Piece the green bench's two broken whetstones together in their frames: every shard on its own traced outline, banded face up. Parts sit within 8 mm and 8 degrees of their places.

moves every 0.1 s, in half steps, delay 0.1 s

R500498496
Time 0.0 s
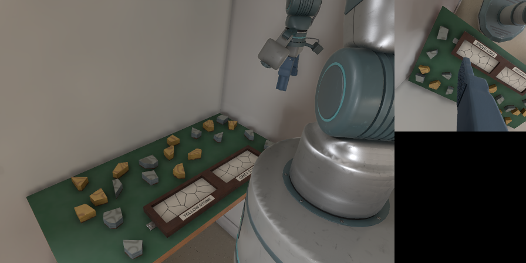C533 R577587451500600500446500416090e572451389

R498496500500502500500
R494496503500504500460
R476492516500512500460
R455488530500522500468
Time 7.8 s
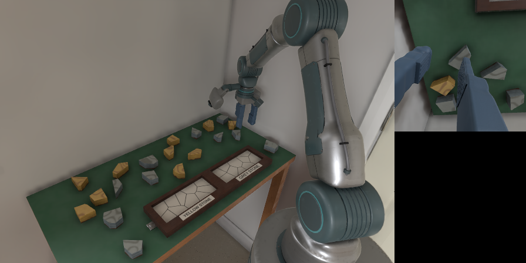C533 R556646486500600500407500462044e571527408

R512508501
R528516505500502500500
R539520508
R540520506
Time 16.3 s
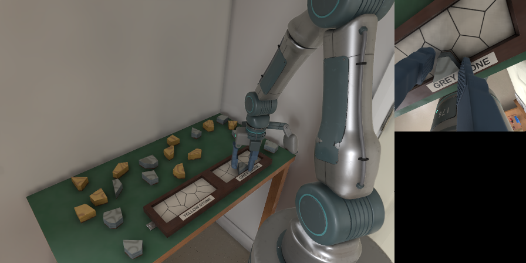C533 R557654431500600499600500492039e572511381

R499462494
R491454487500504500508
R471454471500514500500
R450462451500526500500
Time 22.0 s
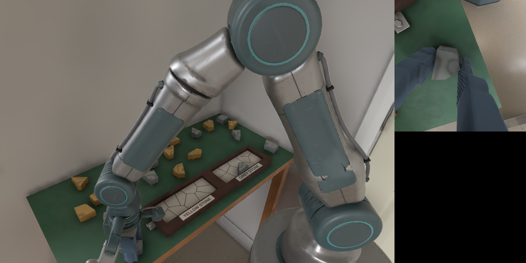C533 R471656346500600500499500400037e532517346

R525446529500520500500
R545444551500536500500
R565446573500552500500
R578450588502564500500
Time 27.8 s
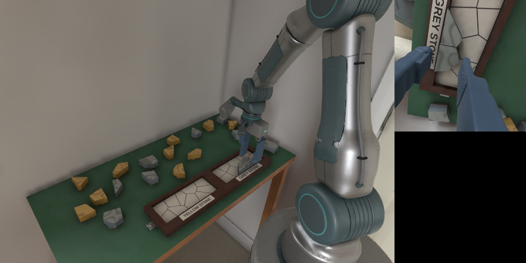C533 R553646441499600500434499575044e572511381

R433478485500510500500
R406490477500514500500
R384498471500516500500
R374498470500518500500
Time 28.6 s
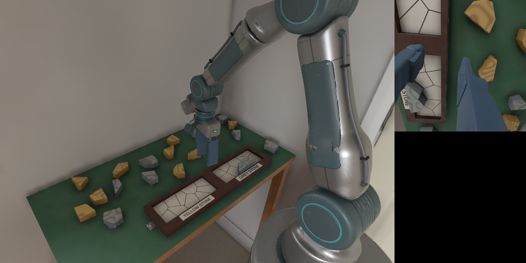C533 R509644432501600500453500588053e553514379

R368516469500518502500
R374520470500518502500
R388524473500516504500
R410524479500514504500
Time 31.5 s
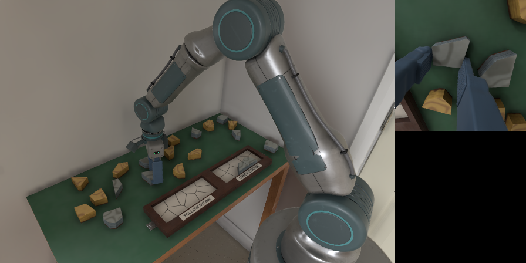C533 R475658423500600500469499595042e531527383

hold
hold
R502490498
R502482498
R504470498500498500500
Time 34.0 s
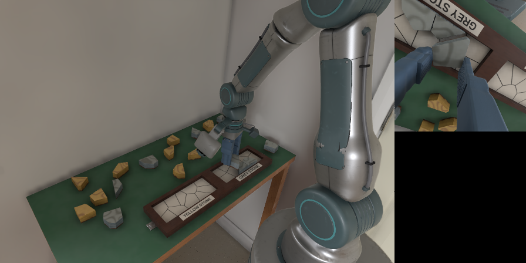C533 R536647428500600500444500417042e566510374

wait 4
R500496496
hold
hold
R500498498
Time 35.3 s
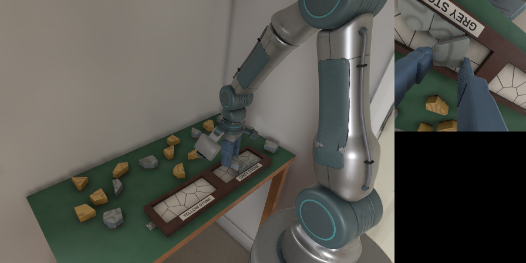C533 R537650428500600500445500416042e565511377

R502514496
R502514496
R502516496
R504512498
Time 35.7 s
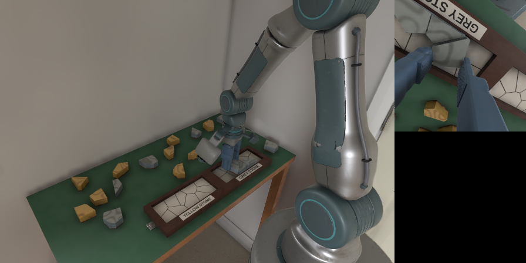C533 R537653427500600500445500416042e564512379

R502506498
hold
hold
R500496498500500500510
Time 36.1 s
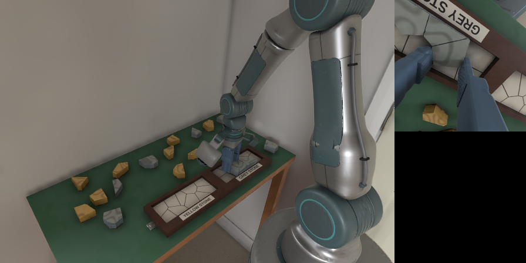C533 R537655428500600500445500416042e563512380

R500496498500500500507
hold
hold
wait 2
R500488496
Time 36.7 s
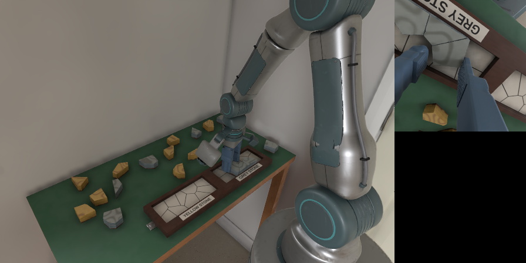C533 R537655428500600500445500416049e563512380

R500476496
R504460500
R511456507500500500497
R530464521
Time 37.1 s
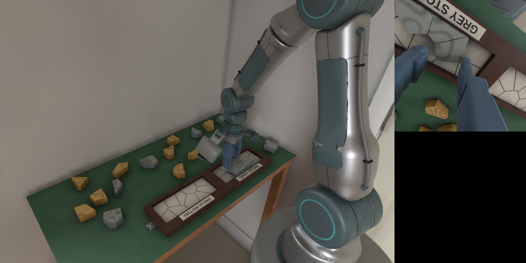C533 R538648428500600500445500416049e566510375

R553478535500502500500
R577490554
R594496567
R603502574
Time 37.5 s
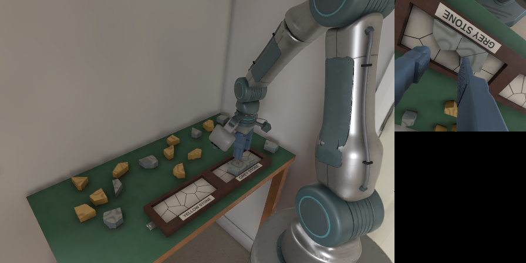C533 R552645438499600499444499417046e572510378

R605504576502502498500
R605512574
R601516574502502498500
R590518565
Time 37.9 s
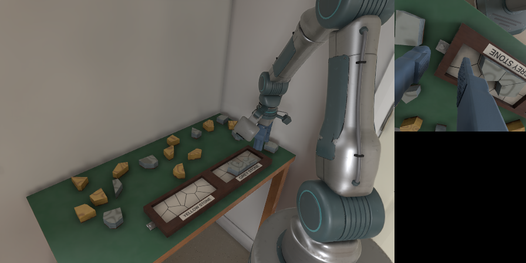C533 R573648454498600500444499417046e579514389

R573518551502502498500
R547514531
R525510516
R510504505
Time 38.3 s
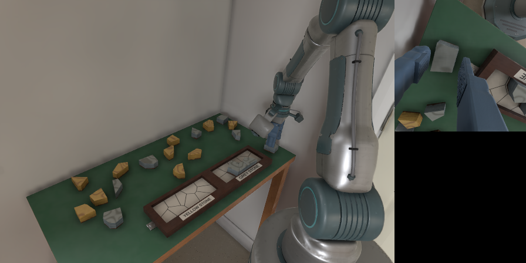C533 R584651462499600500443499418046e584518396

R504500500
hold
hold
R500504498
R500512498
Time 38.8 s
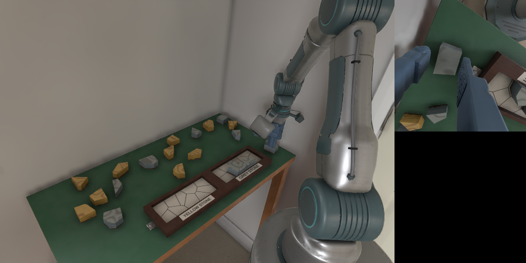C533 R585651462499600500443500418046e584518397

R500520498
R502522498
R502520498
R502514500
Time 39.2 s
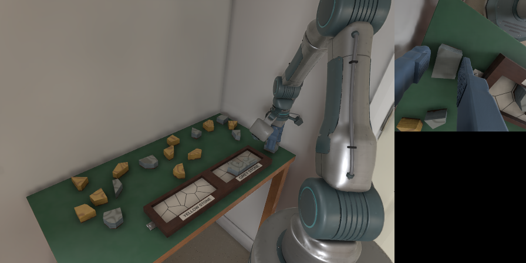C533 R585656462499600500443500418046e584520400

hold
hold
hold
R500498498500500500483
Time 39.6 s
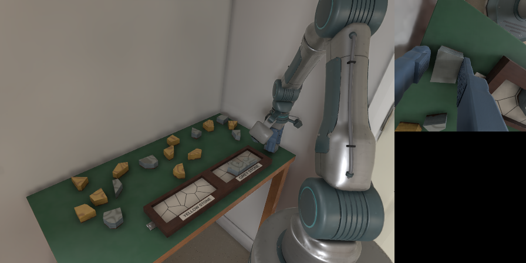C533 R585657463499600500443500418046e584521401

hold
hold
hold
hold
hold
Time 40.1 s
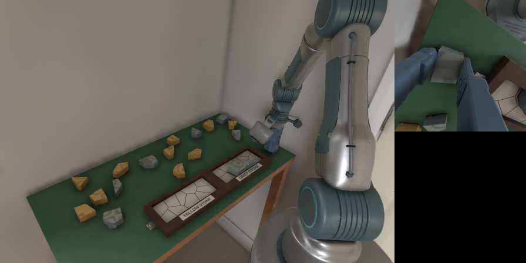C533 R585658463499600500443500418037e584521401

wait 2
R500490498
R500482498
R498470496502504500500
R491460491502510500500
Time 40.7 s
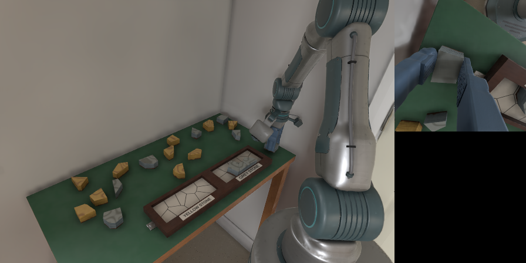C533 R585655463499600500442500418037e584519399

R474448477500526500500
R454446461500544500500
R431448443500566500500
R416454432500580500500
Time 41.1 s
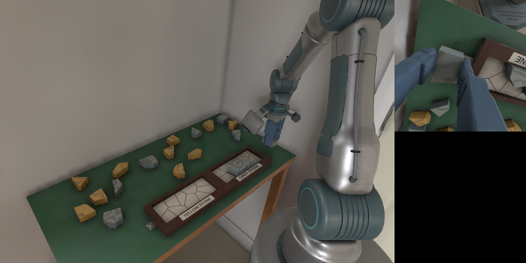C533 R576645456500600501421501439037e580513388

R411466427500588502500
R409480425500590502500
R407492425500592502500
R405502424500592502500
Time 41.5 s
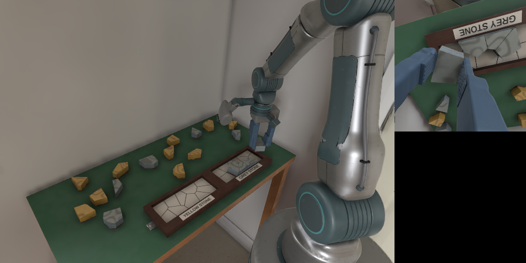C533 R557640441501600501400501498037e574509375

R407512425500590504500
R409518425500588504500
R420520434500578502500
R435520447500564502500
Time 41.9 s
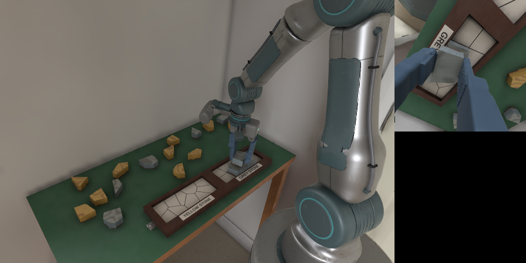C533 R539644427501600501417500556037e568508371

R459516466500542502500
R478510480500522502500
hold
R498500498500502502500
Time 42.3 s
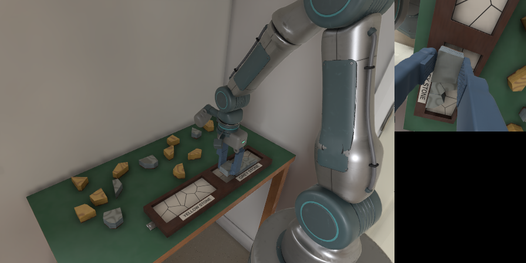C533 R533647422500600501430500572037e565509371

hold
hold
R502508498
R502518498
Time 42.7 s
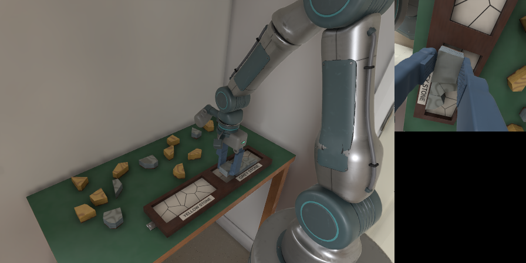C533 R533647422499600501430499572037e565509371

R502520498
R502514500
R504512500
R502514498
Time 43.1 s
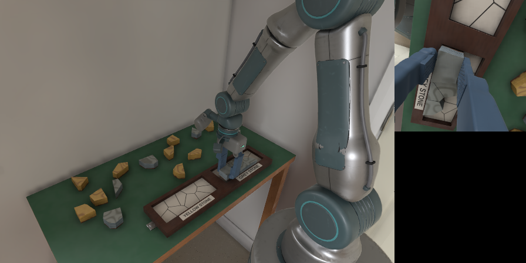C533 R533651422499600501430499572037e563510375

R502516496
R502516496
hold
R500500498
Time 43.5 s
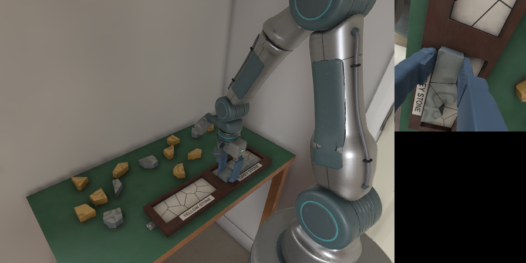C533 R533655422500600500430499572037e562511377

R500498496500500500500
hold
R500498498500500500510
R500498498500500500506
hold
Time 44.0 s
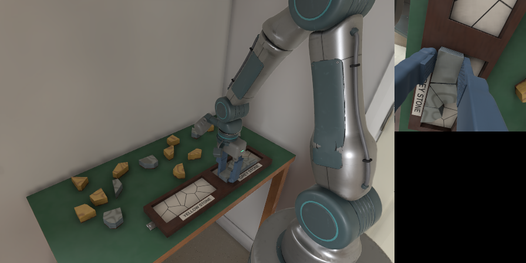C533 R533655422500600501430499572037e562511377

hold
hold
hold
R502490498
R500478498
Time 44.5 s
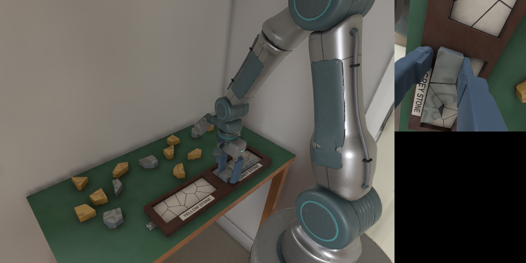C533 R533654422500600500430500572043e562511377

R496462496500498500500
R489454493500496500518
R468454483500490500500
R443462470500482500500
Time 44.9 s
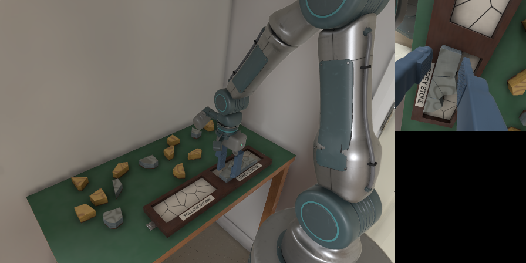C533 R530646421500600500428500569043e565509370

R414476455500474500500
R397490446500468500500
R387498441500464500500
R385498441498464502500
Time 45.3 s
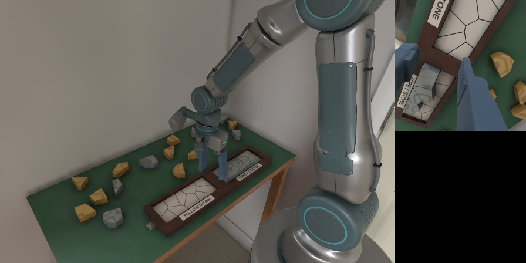C533 R510643411501600501415500552061e558509367

R383498440498464502500
R383500440498464502500
R383500440500464502500
R383500440500464502500
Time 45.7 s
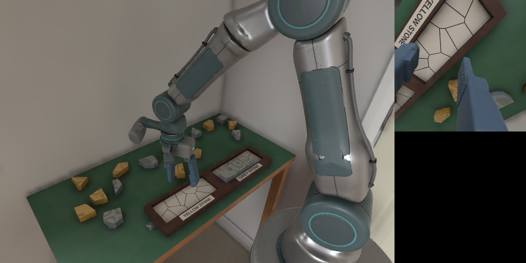C533 R486643399501600501404501529061e546513365

R383504440498464502500
R383510440498464502500
R383518440498464502500
R387522443500466502500
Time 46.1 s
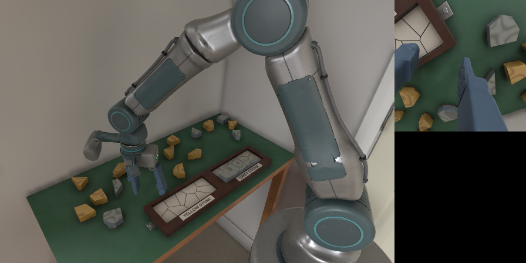C533 R463645386501600501400501504061e531520363

R400526450500470504500
R419526460498474504500
R450520475498484502500
R473514487500492502500
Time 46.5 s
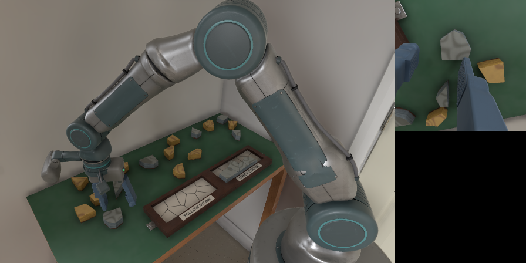C533 R445650378501600500401501486061e518528360

R492506497
hold
hold
hold
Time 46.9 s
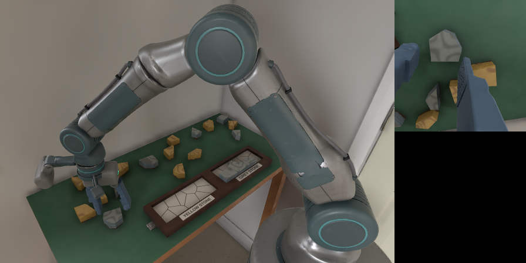C533 R444652377500600501401500485061e517528360

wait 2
R504498502
hold
R504496502
hold
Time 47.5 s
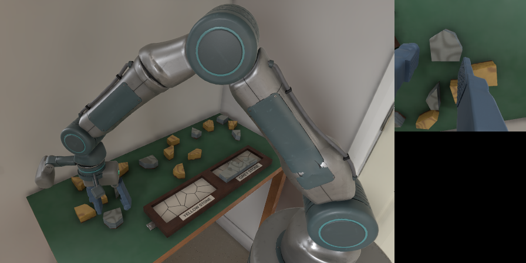C533 R444652378500600501401500485061e518528360

hold
hold
R502506500
R504512498498498500500
R504520498
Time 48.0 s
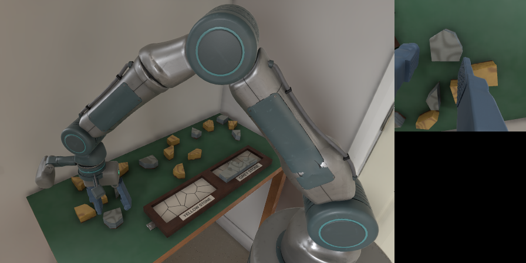C533 R444653377500600500401500484061e517529360

R504522500500500502500
R504518500
R504512500
hold
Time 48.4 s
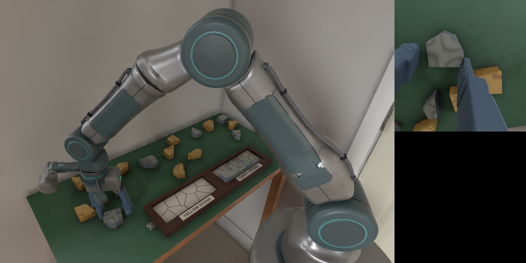C533 R445657377499600500401499484061e516530361

hold
hold
R502498500500500500482
hold
hold
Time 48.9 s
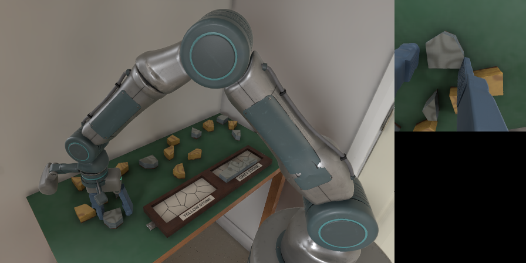C533 R445658377500600500401500484051e515531361

hold
hold
hold
R504496500500500500492
hold
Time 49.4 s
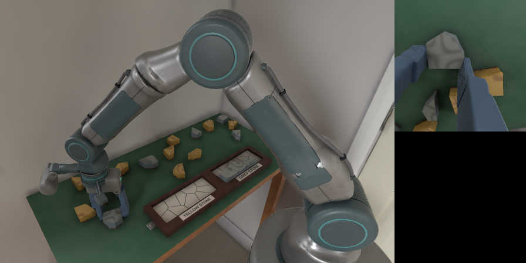C533 R445658377500600500401500484050e515531361

hold
hold
R502490502
R502482502
R506468503
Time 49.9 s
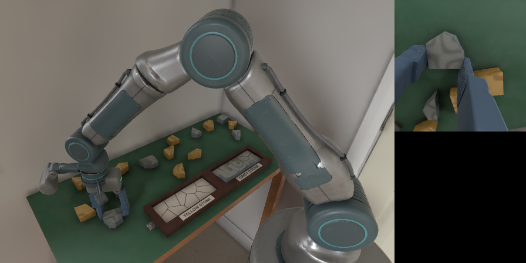C533 R445656378500600500401500484050e516530361

R513456507500498500500
R534446521
R557442538500496500500
R583444556500494500500
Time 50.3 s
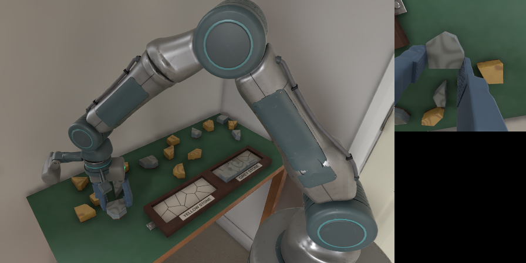C533 R451647382499600500401499483050e524524361

R600450568500492498500
R609464573500490498500
R611476573500490498500
R611488575500492498500
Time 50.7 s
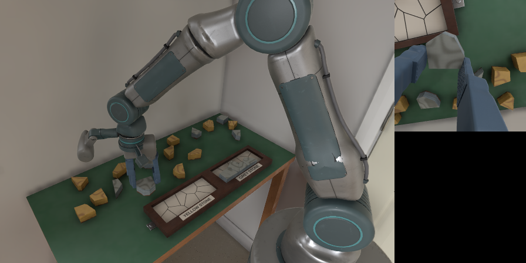C533 R472640396499600500403499476050e540515365

R611494575500492498500
R611496575500490496500
R611496573502490496500
R611498575502492498500
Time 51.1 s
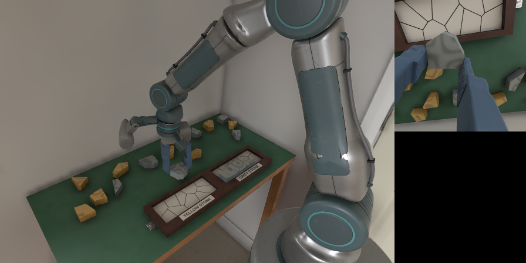C533 R494639411499600500405499470050e552511368

R611500575502492498500
R611502575500492498500
R611508573500490498500
R609516573502490498500
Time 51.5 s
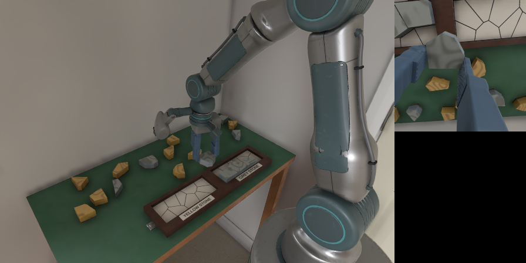C533 R517640427498600500407498464050e561510373

R607522573502492496500
R594524563502492496500
R577524552
R549518533502496498500
